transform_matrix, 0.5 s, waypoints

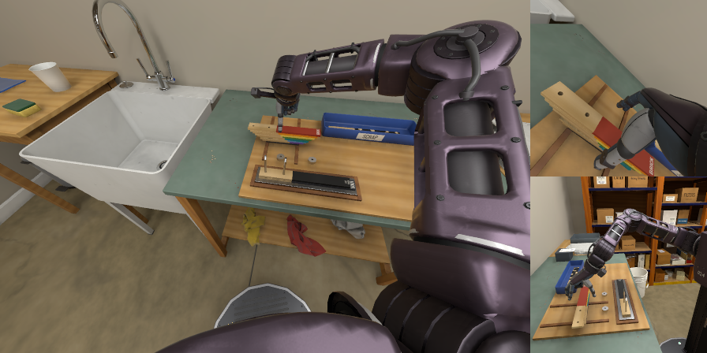R 619 -159 958, -1 0 -100, 94 -34 -1, 81, tips 13 -8 103, 20 84 106, 5 88 105, -9 34 55, -18 33 50. Base. Camera 126 -15 1304, 61 -11 -79, -18 -98 0
matrix: 0.340 0.940 -0.010 0.619 0.940 -0.340 -0.003 -0.159 -0.007 -0.008 -1.000 0.958; gripper: 0.081; thumb: 0.013 -0.008 0.103; index: 0.020 0.084 0.106; middle: 0.005 0.088 0.105; ring: -0.009 0.034 0.055; little: -0.018 0.033 0.050
base: 0.000 0.000 0.000

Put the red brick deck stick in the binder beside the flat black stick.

matrix: 0.340 0.940 -0.001 0.625 0.940 -0.340 -0.005 -0.159 -0.005 0.000 -1.000 0.942; index: 0.020 0.088 0.104; middle: 0.006 0.088 0.105; ring: -0.009 0.034 0.054
